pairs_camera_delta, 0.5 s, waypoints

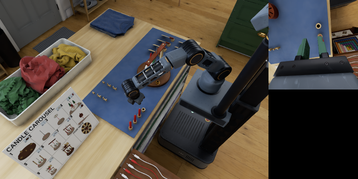R 19 62 1106, 21 37 90, 81 44 -37, 26. Base. Camera 1083, 0 -59 -81

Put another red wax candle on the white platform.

position x=+4 y=+39 z=-26 rotation rx=-1.8 ry=-4.7 rz=+0.7 | base forward=+0 left=+0 turn_left=+0.0
